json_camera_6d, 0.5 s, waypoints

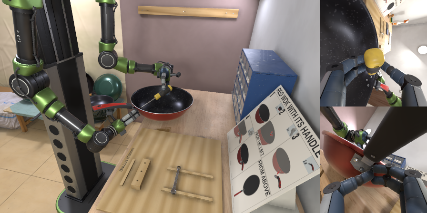R -105 24 967, 77 -59 24, 23 -10 -97, 0, tips 0 -8 129, 12 8 131, -12 2 128. L 22 -79 1013, -4 80 -59, -16 -59 -79, 25, tips 0 21 144, 12 -21 145, -12 -21 146. Base. Camera 1439, 2 -87 -49
{"right": {"position": [-0.105, 0.024, 0.967], "rotation": [-0.591, -0.805, -0.057, 0.225, -0.097, -0.969], "gripper": 0.000, "thumb": [0.000, -0.008, 0.129], "index": [0.012, 0.008, 0.131], "middle": [-0.012, 0.002, 0.128]}, "left": {"position": [0.022, -0.079, 1.013], "rotation": [0.987, -0.063, -0.150, -0.158, -0.590, -0.791], "gripper": 0.025, "thumb": [0.000, 0.021, 0.144], "index": [0.012, -0.021, 0.145], "middle": [-0.012, -0.021, 0.146]}, "base": [0.000, 0.000, 0.000]}

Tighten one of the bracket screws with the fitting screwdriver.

{"right": {"position": [-0.104, 0.024, 0.967], "rotation": [-0.590, -0.805, -0.057, 0.225, -0.096, -0.969], "gripper": 0.000, "thumb": [0.000, -0.002, 0.126], "index": [0.012, 0.000, 0.126], "middle": [-0.012, 0.001, 0.128]}, "left": {"position": [0.026, -0.082, 1.014], "rotation": [0.990, -0.048, -0.133, -0.137, -0.573, -0.808], "gripper": 0.010, "thumb": [0.000, -0.006, 0.132], "index": [0.012, 0.001, 0.137], "middle": [-0.012, 0.002, 0.137]}, "base": [0.000, 0.000, 0.000]}
